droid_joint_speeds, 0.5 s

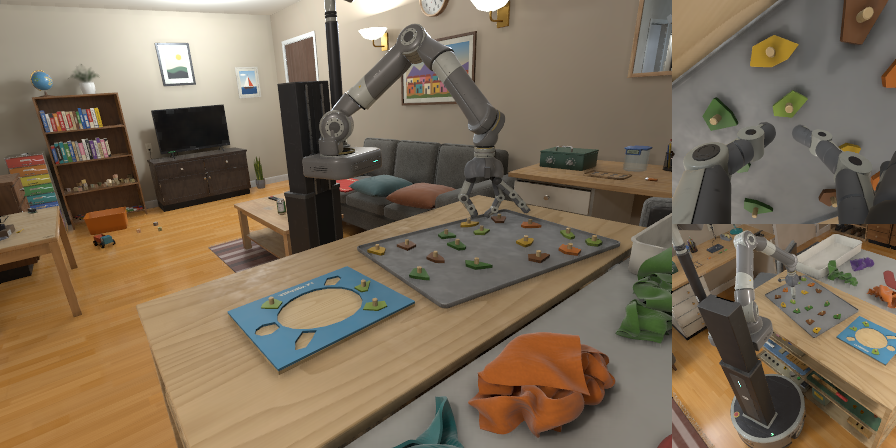R joints -31 44 -37 102 21 53 -67, 610 27 84, 0 -1 -100, 86 50 -1, 19, tips 0 -22 176, 30 124 157, 0 20 178, -30 124 157. Torso joints 791. Base. Camera 1022 -1159 476, -62 72 -32, 77 63 -8

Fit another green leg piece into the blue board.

[-0.01, 0.04, 0.02, -0.02, 0.02, -0.02, 0.03, 0.88, 0.000, 0.000, 0.000, 0.000, 0.000, 0.000, 0.000, 0.000, 0.000, 0.000, 0.000, 0.000, 0.000, 0.000, 0.000, 0.000]
